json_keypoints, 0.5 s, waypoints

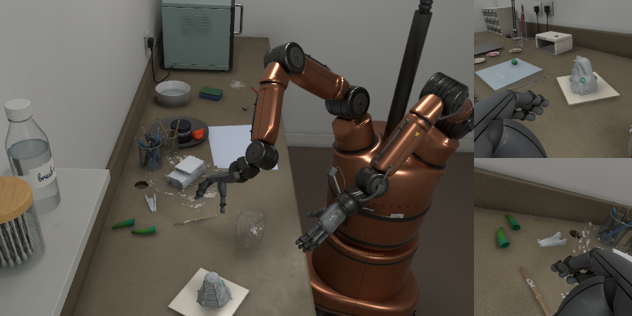R 488 -515 93, 42 -18 -89, -43 -90 -2, 81, tips 12 -11 103, 18 86 105, 3 90 105, -11 90 102. L 548 -237 116, -7 -70 -71, -100 9 1, 81, tips 12 19 99, 18 -97 100, 3 -98 101, -11 -98 98. Camera 1496 -216 957, -81 -18 -56, -25 97 4
{"right": {"points": [437.3, -493.9, 199.3, 509.3, -470.1, 93.5, 466.1, -560.9, 91.6], "thumb": [12.4, -10.6, 103.1], "index": [17.7, 85.6, 105.4], "middle": [3.1, 89.6, 105.4], "ring": [-10.7, 89.9, 102.3]}, "left": {"points": [556.0, -152.4, 201.0, 497.8, -232.1, 116.2, 598.0, -241.2, 115.7], "thumb": [12.2, 19.0, 98.6], "index": [17.7, -97.5, 99.6], "middle": [3.1, -97.9, 101.0], "ring": [-10.7, -98.1, 97.5]}}

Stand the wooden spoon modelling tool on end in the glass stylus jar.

{"right": {"points": [402.3, -502.2, 168.5, 470.1, -489.5, 58.2, 413.8, -572.8, 59.8], "thumb": [12.4, -10.9, 103.6], "index": [17.8, 89.1, 103.9], "middle": [3.2, 89.8, 105.4], "ring": [-10.7, 90.6, 101.7]}, "left": {"points": [556.7, -152.0, 202.2, 498.7, -231.2, 116.8, 598.8, -240.2, 116.3], "thumb": [12.4, 19.8, 99.2], "index": [17.6, -97.4, 99.6], "middle": [3.2, -98.4, 100.1], "ring": [-10.6, -97.9, 97.1]}}
